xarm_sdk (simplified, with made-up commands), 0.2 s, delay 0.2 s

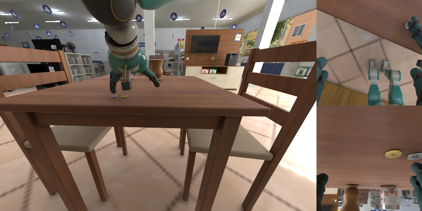R 541 -60 794, 72 -17 -67, 18 98 -5, 126, tips 0 -75 146, 12 74 147, -12 74 147. L 458 162 985, 0 0 -100, 0 -100 0, 126, tips 0 75 145, 12 -74 147, -12 -74 147. Camera 175 -28 866, 89 -28 -37, -30 -95 0
right.set_servo_cartesian([541.1, -60.4, 794.3, -175.5, 47.7, 172.7])
right.set_gripper_position(850)
right.move_thumb(0.0, -74.9, 145.6)
right.move_index(11.5, 73.6, 146.7)
right.move_middle(-11.5, 73.6, 146.7)
left.set_servo_cartesian([458.3, 162.5, 985.1, 180.0, 0.0, 0.0])
left.set_gripper_position(850)
left.move_thumb(0.0, 75.1, 145.4)
left.move_index(11.5, -74.0, 146.6)
left.move_middle(-11.5, -74.0, 146.6)

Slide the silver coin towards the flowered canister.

right.set_servo_cartesian([549.2, -56.0, 779.1, -175.4, 47.7, 172.8])
left.set_servo_cartesian([458.4, 162.5, 985.0, 180.0, 0.0, 0.0])
